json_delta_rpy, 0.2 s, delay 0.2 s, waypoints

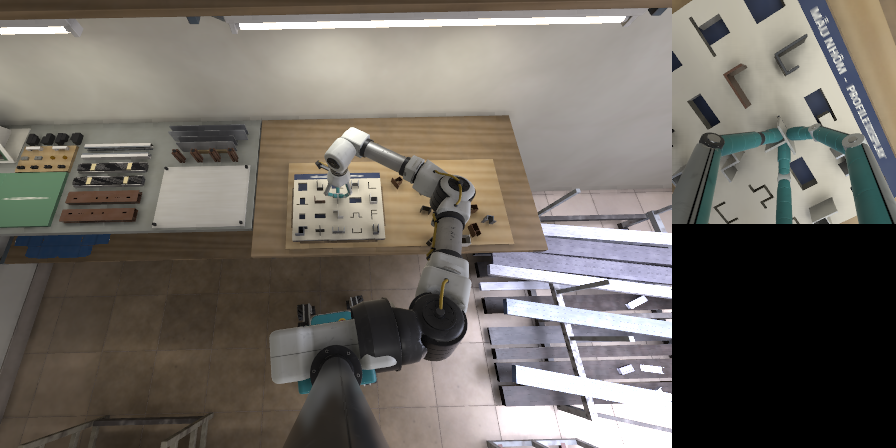R 567 -95 906, 3 1 -100, 40 -92 0, 3, tips 0 -7 199, 8 5 199, -6 4 199. Base. Camera 34 -15 1974, 36 -5 -93, -14 -99 0

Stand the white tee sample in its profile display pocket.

{"arm": {"position": {"x": -0.2, "y": 0.1, "z": -5.3}, "rotation": {"roll": -0.1, "pitch": 0.0, "yaw": -0.2}, "grip": 0.00, "thumb": {"thumb_x": 0.0, "thumb_y": 3.4, "thumb_z": -1.6}, "index": {"index_x": -5.4, "index_y": -3.3, "index_z": -1.8}, "middle": {"middle_x": 5.1, "middle_y": -2.9, "middle_z": -2.0}}, "base": {"forward": -0.6, "left": -0.3, "turn_left": 0.0}}
